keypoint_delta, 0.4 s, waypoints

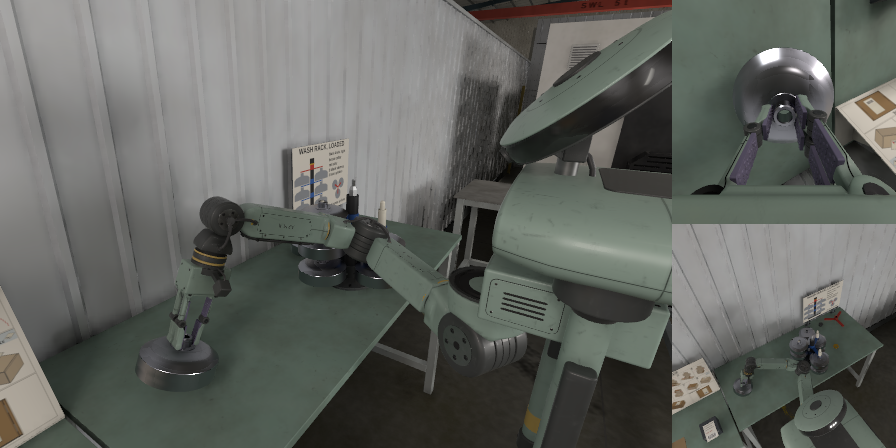R -284 456 614, -28 92 -27, -67 -39 -64, 28. Base. Camera 568, 1 33 94, 100 -2 0

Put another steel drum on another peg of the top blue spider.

R503484502489494490506503507
